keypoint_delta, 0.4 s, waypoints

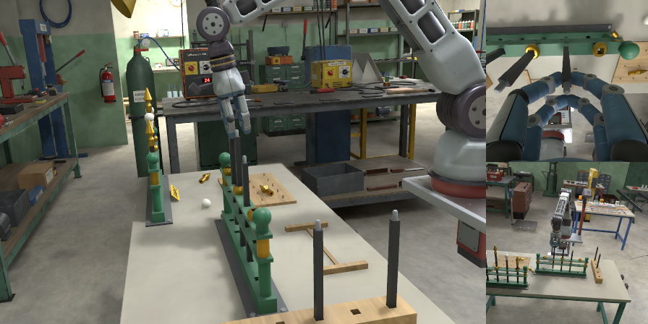R -21 205 1044, 17 98 4, -19 0 98, 5, tips 19 -11 145, 18 10 145, -18 5 145, -18 -4 145. Base. Camera 505, -1 26 96, 100 5 0

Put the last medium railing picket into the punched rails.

R500519500498499505500499496t500533478i500453460m500456460r500544460 B500500500
